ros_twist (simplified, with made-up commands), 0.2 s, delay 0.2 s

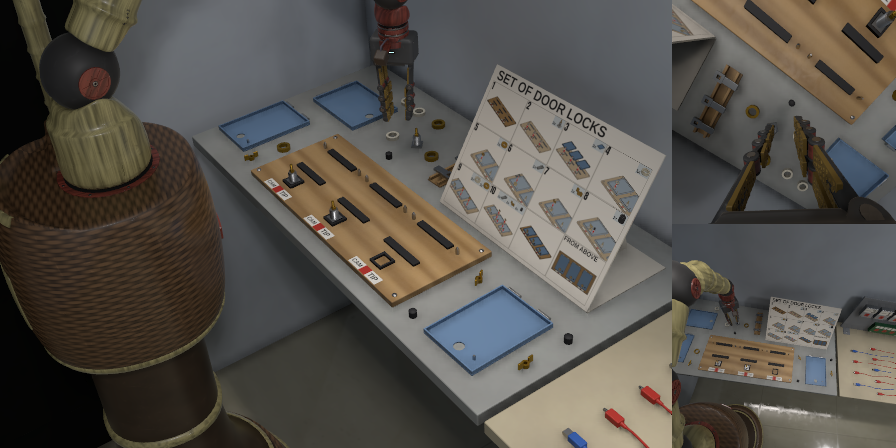R 652 203 929, -1 -1 -100, -80 60 0, 32. Base. Camera 86 -1443 1959, 19 77 -61, 95 -31 -10

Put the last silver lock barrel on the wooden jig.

twist: {linear: {x: 0.028, y: 0.003, z: -0.058}, angular: {x: 0.00, y: 0.00, z: 0.00}}
gripper: {position: 0.032}
cmd_vel: {linear: {x: 0.000, y: 0.000}, angular: {z: 0.00}}
